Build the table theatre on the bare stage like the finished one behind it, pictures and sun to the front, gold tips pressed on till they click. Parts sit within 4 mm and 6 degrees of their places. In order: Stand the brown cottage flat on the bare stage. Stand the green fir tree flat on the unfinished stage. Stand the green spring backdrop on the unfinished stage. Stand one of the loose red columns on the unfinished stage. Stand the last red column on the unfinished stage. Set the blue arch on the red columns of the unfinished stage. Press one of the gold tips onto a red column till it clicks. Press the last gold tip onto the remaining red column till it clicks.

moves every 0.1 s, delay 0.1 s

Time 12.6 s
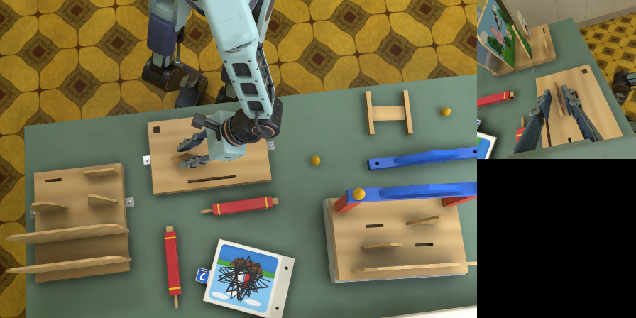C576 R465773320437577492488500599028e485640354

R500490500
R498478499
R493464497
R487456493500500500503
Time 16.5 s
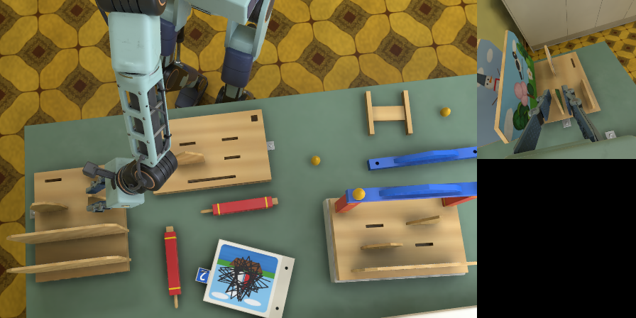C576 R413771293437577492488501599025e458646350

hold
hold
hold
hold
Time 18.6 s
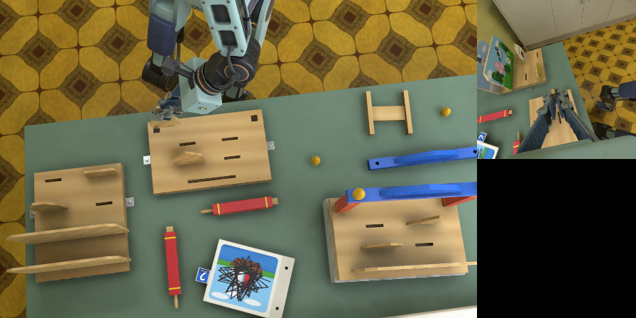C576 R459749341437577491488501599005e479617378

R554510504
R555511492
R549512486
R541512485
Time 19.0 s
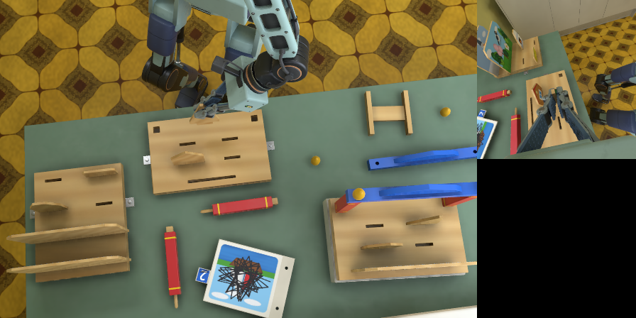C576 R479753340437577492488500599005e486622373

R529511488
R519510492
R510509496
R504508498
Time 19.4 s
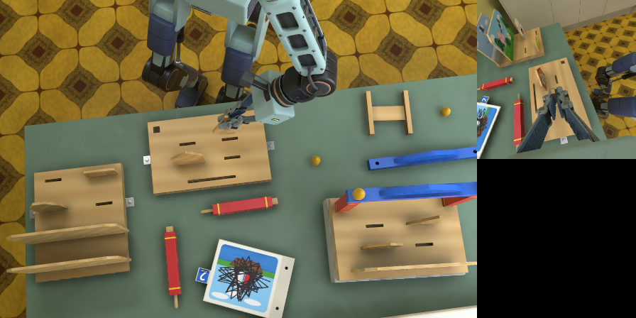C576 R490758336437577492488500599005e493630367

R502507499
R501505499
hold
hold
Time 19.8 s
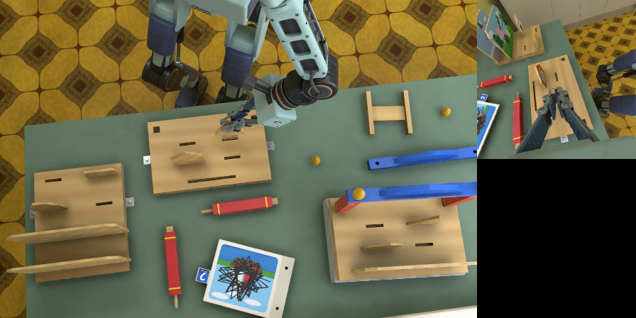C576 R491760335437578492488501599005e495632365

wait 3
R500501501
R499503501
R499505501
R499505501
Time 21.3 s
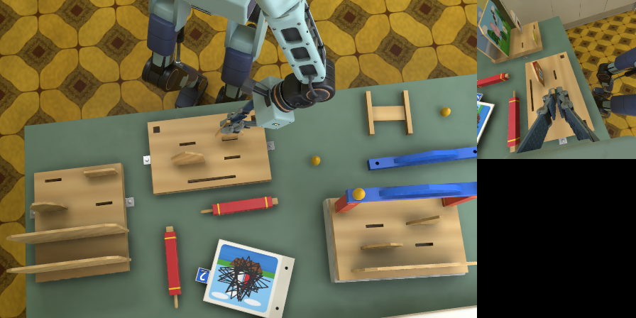C576 R491766336437578492488500599005e497635363

R500505499
R500505499
R500505500
R500505501
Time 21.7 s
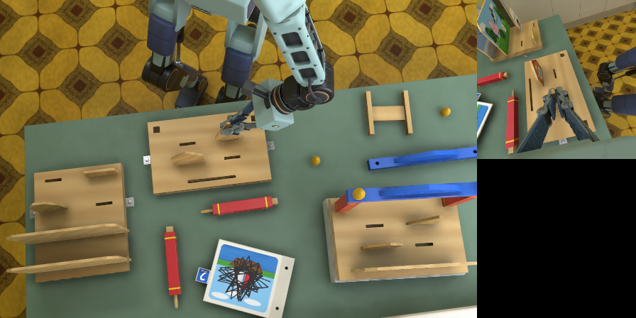C576 R491768336437578492488501599005e497637361

R500505501
R500505500
R500505500501499500500
R500505500
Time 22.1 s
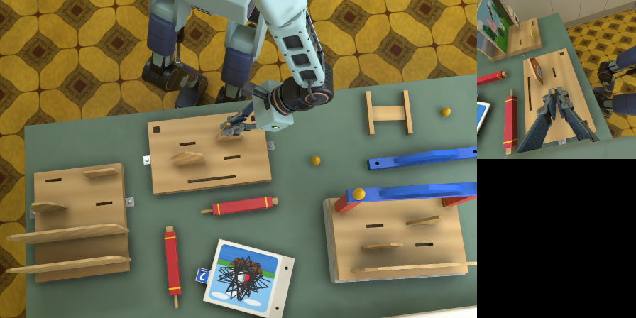C576 R491770336438578492488500599005e498638360

R500504500
hold
hold
R500500500500500500522
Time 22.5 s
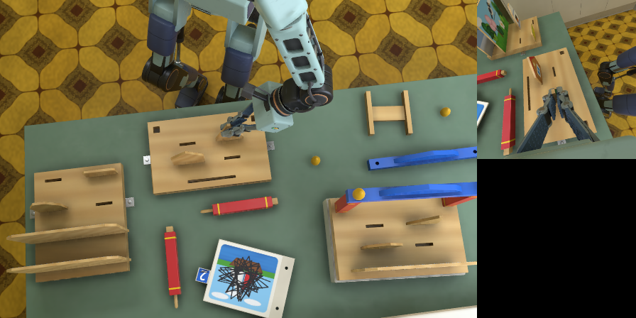C576 R491771336438578492487500599005e499639360

hold
hold
hold
hold
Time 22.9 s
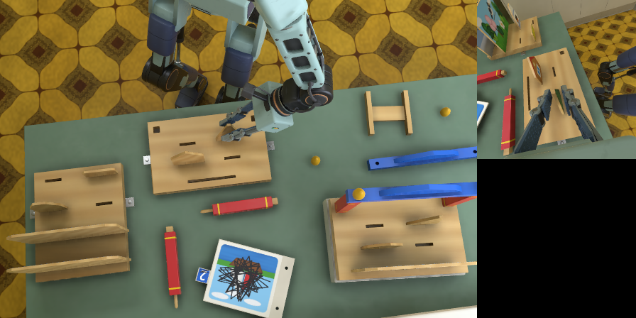C576 R491771336438578492487500599028e499639360

hold
hold
hold
hold
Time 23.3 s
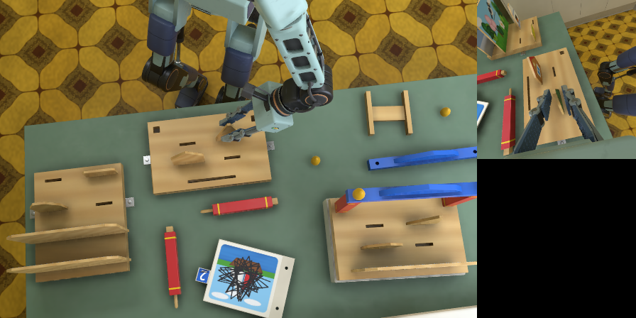C576 R491771336438578492487500599028e499639360

hold
hold
hold
hold
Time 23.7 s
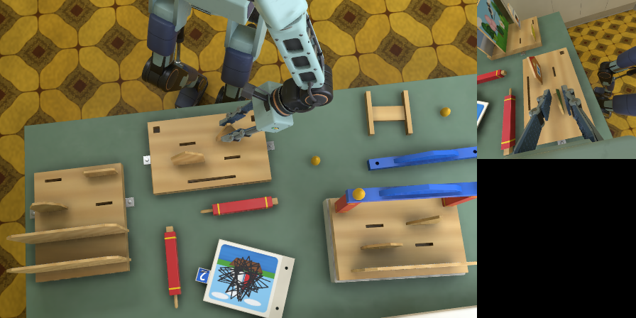C576 R491771336438578492487500599028e499639360

R499490500
R497479499
R490468496
R479463493500501500503
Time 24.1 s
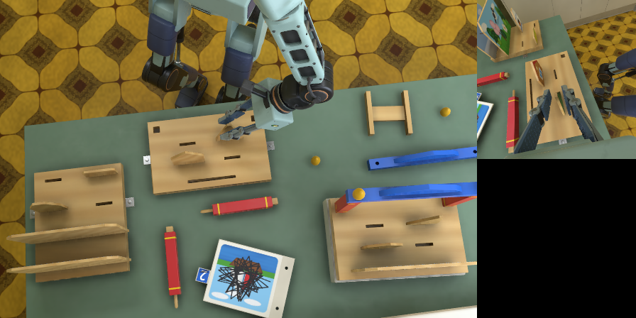C576 R490765336438578492487500599028e497636362

R465465488
R455472484
R450481482
R449487479
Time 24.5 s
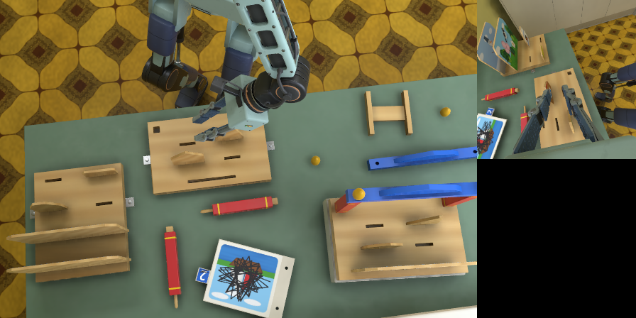C576 R471750329438578492488500599031e483623371

R448490475
R451492471
R452492468
R454493465
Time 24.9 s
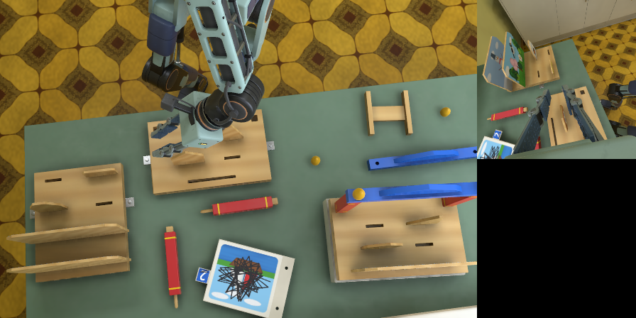C576 R452747318438578493488500599031e475622371

R456493463e477508490
R457494461e478510488
R459494460
R460494459
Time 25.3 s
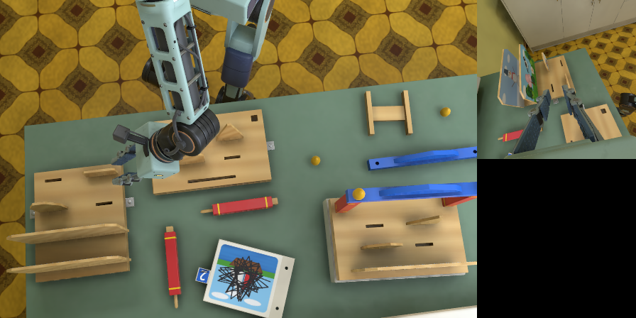C576 R430744300438578493489499599031e463627365

R460495457
R461498459
R464501463
R468504468
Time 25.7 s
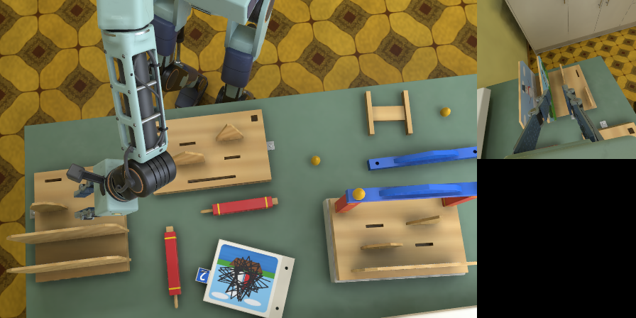C576 R414742284438578493489499599031e457633359

R477507476
R485508485
R492508491
R495507495
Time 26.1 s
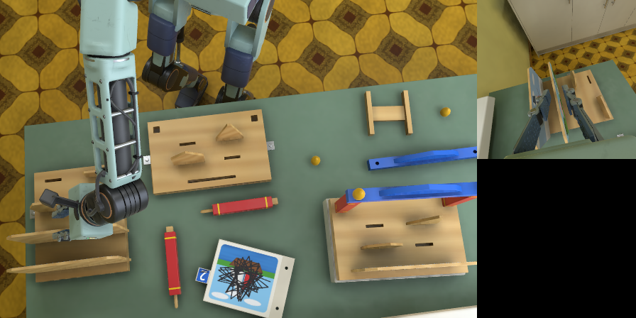C576 R404745275438578493489500599031e452642353

R497506497
R499504499
R500502500
hold
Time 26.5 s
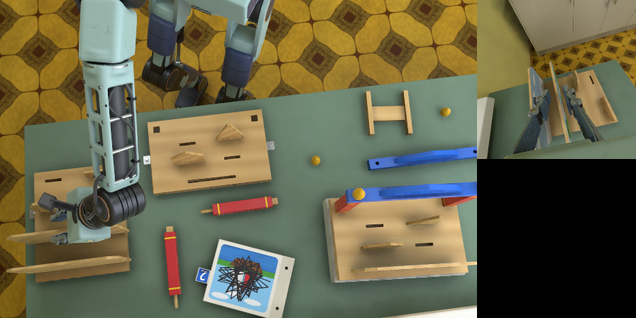C576 R403747274437578492488500599031e451644352

hold
R498511499
R495522499
R494526498
R494524498
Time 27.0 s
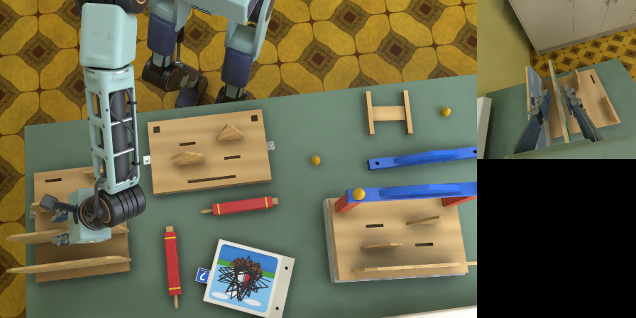C576 R402753273438578493488500599031e450649349

R495517499
R497511499
R498507500
R499504500
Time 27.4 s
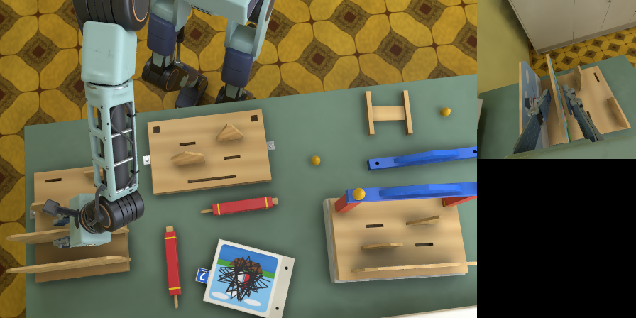C576 R400760273437578492488500599031e450652348

R500502500
R500501500
R500500500499500500469
R500500500
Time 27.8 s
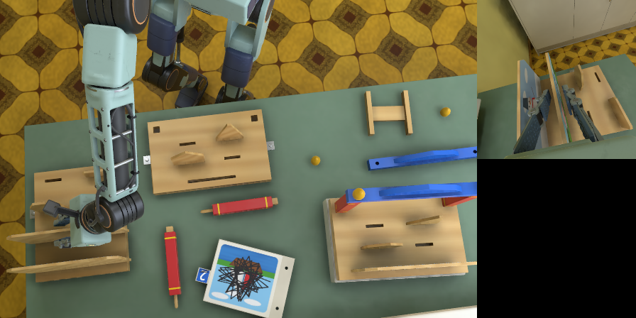C576 R400761273437578492488500599031e450653347

hold
hold
hold
hold
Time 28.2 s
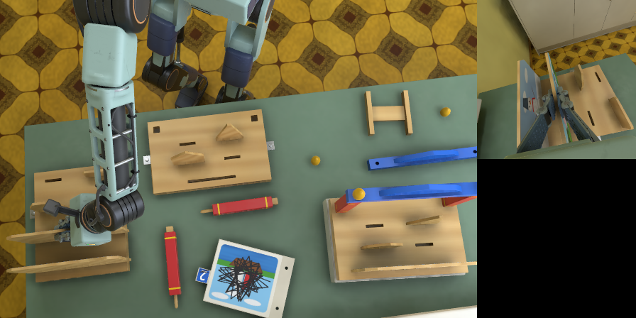C576 R400761273437578492488501599006e450653347

hold
hold
R500490500
R503480501
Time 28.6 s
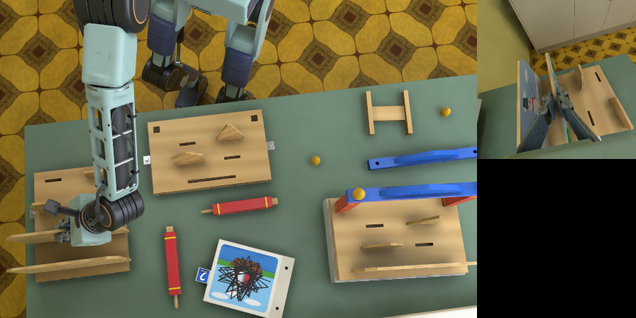C576 R400761273437578492488501599005e450653347

R514475507
R528479513
R542483518501500500500
R551486523
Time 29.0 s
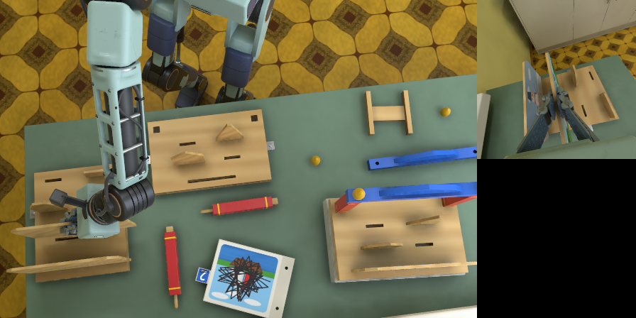C576 R408751277438578491488501599005e453645351

R554488525e522479513
R553489525e520482512
R554490524
R554490524
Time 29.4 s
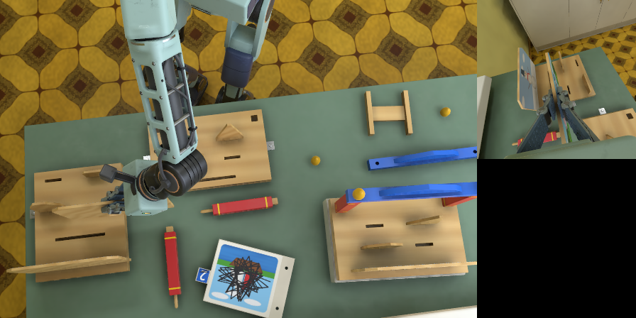C576 R432746287438578491488501599005e463635357

R555491525
R554493525
R554495525
R555497525
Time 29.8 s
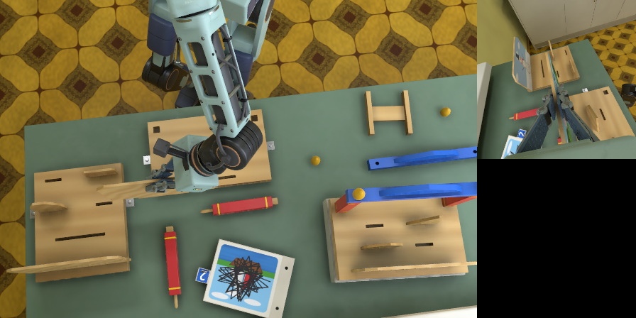C576 R456743298438578492488501599005e473629362

R550502523
R543507520501500500500
R531512513
R519514508
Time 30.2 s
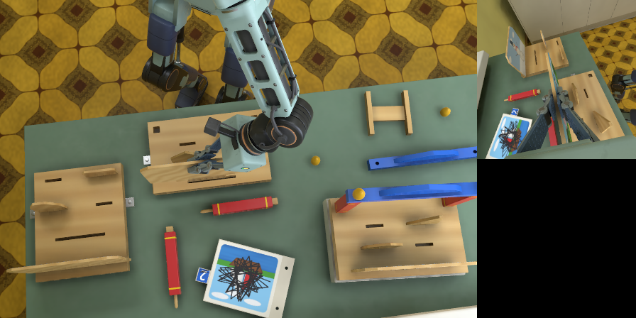C576 R476744308438578492487500599005e482628364

R509513504
R503510502
R500506500
R500504499
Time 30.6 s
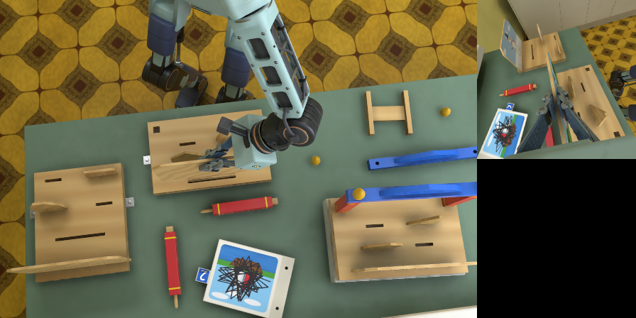C576 R480750310438578492488500599005e486631362

hold
hold
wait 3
R500501501
R499503501
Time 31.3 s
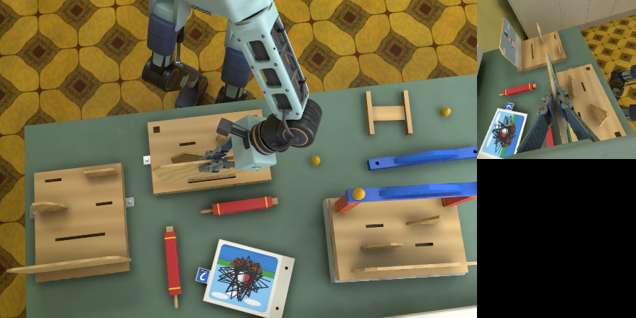C576 R480750309438578492488500599005e486632362

R499504500
R499505500
R500505500
R500505500
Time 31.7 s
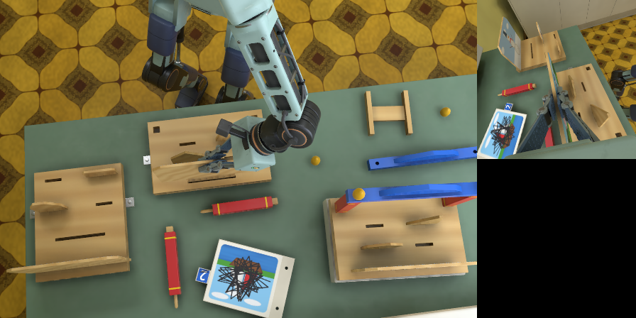C576 R479752309438578492488500599005e486633361

R500505500
R500505500
R500504500
R500504500
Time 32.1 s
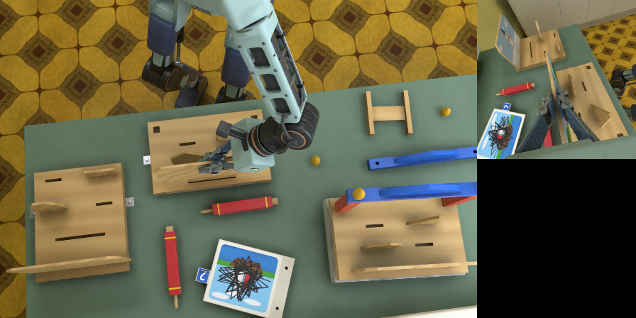C576 R479755309438578492488500599005e487634360

R500505500
R500505500
R500505500
R500505500
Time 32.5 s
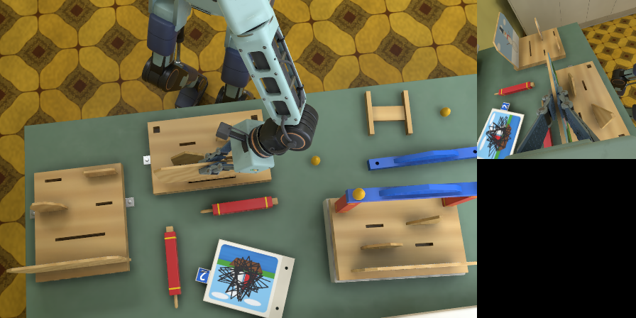C576 R479757309438578492488500599005e487635359

R500504500
R500504500
R500506500
R500507501
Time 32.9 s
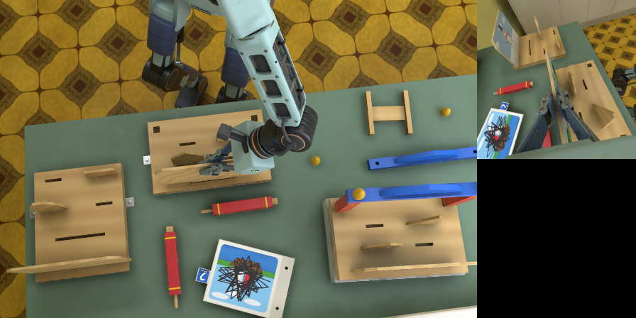C576 R480758309438578492487500599005e488636358

R500506500
R500505500
R500504500
hold
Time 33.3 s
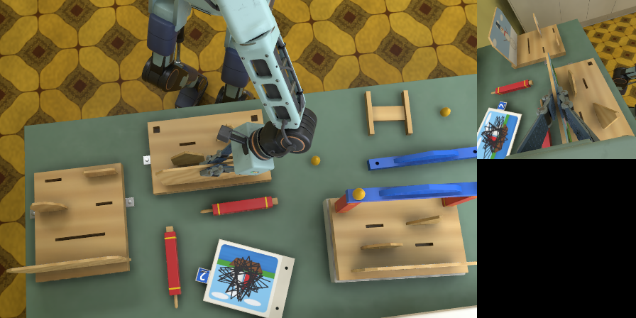C576 R480761309438578492488500599005e488638357

hold
R499501500500500500510
R499501500500500500504
R499500500
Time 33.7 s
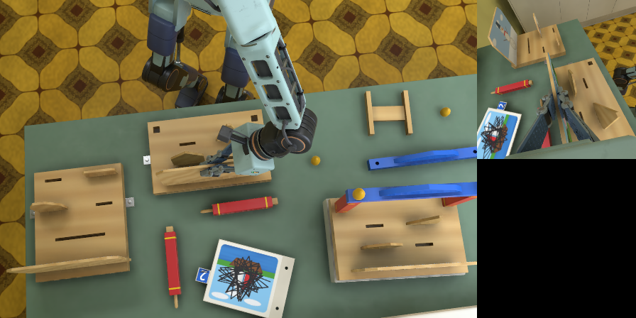C576 R480762309438578492488500599009e488638357

R500497500
R500492500
R500487500
R500482500
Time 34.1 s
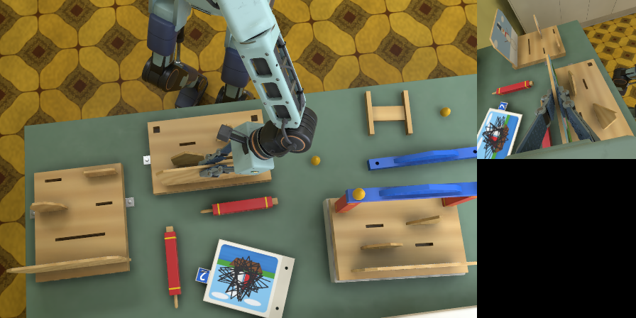C576 R479758309438578492488500599010e488636358

R501478500
R500481500
R500491500
R500498500
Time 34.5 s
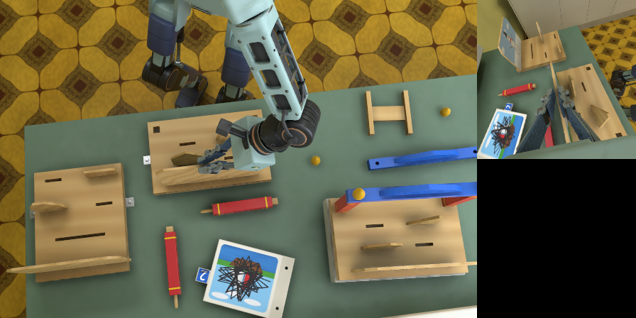C576 R479751309438578492488500599010e486633361

hold
hold
hold
hold
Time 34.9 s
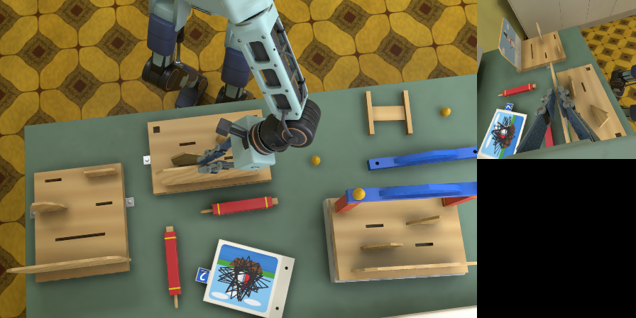C576 R479751309438578492488500599010e486632361

R501499500500500499500
R501494498500500496500
R501490496501500492500
R501494493503501484500
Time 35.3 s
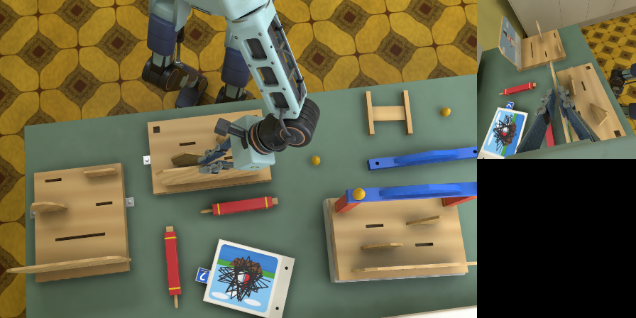C576 R480750309441580492488500599010e485631362

R502502491504501477500
R503509488504500472500
R504514487503500469500
R506520487504500468500
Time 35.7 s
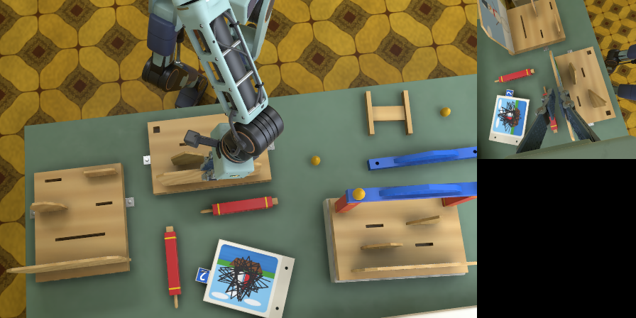C576 R480750305472596497488499599010e470627365

R508528484503499468500e437526487
R512535479502500468500
R502503496500499503500
hold
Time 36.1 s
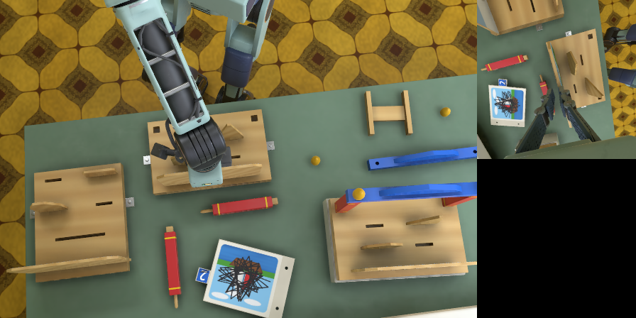C576 R480750303497600504487496599010e453629365

R500505498
R500501501498501501503
hold
R500500500500500500500
